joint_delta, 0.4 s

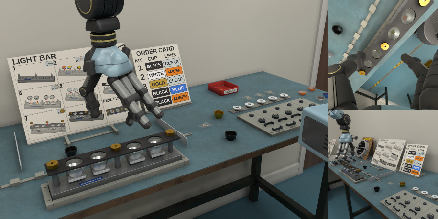R joints -82 42 -39 98 32 52 165, 467 560 985, 0 1 -100, -72 -69 -1, 83, tips 0 -54 176, 30 121 161, 0 53 178, -30 120 161. Torso joints 523. Base. Camera -289 663 1308, 88 -28 -39, -32 -95 -4

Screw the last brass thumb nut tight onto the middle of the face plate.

R498473479463470562519507t500496500i500503497m500503500r500505495 B500500500
